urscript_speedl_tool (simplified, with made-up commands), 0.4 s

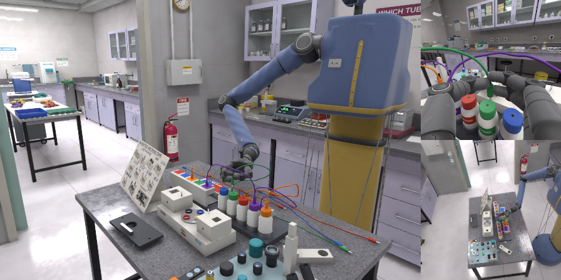R 87 484 1135, -40 6 -92, -91 8 40, 1, tips 0 -14 158, 15 4 160, -15 14 161. Base. Camera 690, 0 27 96, 100 1 0

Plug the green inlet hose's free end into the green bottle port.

speedl(in_tool([-0.018, 0.005, 0.002, -0.04, 0.01, 0.01]), a=5)
rq_move(255)
set_thumb([0.000, -0.005, 0.003])
set_index([0.000, 0.006, 0.004])
set_middle([0.000, 0.007, 0.002])
set_base([0.000, 0.000, 0.000])
